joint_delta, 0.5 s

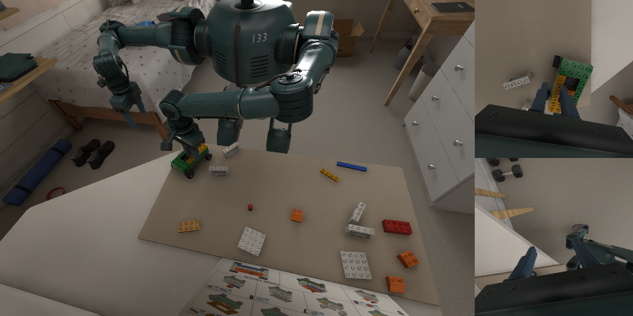R joints 127 94 -123 134 -89 95 122, 292 -360 130, 0 0 -100, -99 -14 0, 70. L joints 98 -3 -102 90 -83 78 74, 373 -102 92, 1 -1 -100, -29 -96 0, 24. Torso joints 308. Base. Camera 744 226 653, -56 -25 -79, -32 95 -7

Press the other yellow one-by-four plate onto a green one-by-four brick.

R500500500500500500500500 L526684475712478481674516 B500500500
